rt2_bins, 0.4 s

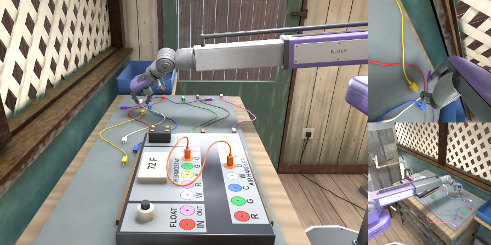R 882 -218 69, -4 -50 -87, 100 -7 0, 8, tips 15 28 122, 15 67 123, 7 36 87, -9 32 79, -18 32 71. Base. Camera 738 908 467, -2 -92 -40, -100 2 0

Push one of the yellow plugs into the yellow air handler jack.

0 128 128 121 107 129 130 232 128 128 128 128 128 128 128 128 128 128 128 128 128 128 128 128 128 128
